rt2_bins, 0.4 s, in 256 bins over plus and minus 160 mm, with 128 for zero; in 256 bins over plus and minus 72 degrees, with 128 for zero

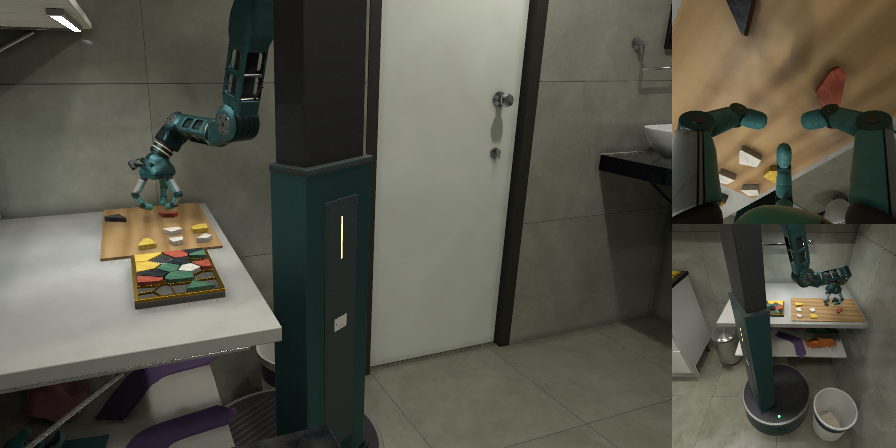R 444 51 51, 0 1 -100, -27 -96 -1, 42, tips 0 -30 137, 26 15 136, -25 14 136. Base. Camera -887 925 470, 59 -75 -29, -78 -62 1

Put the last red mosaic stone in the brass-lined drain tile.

0 152 94 119 128 128 121 182 128 128 128 128 128 128 128 128 128 128 128 128
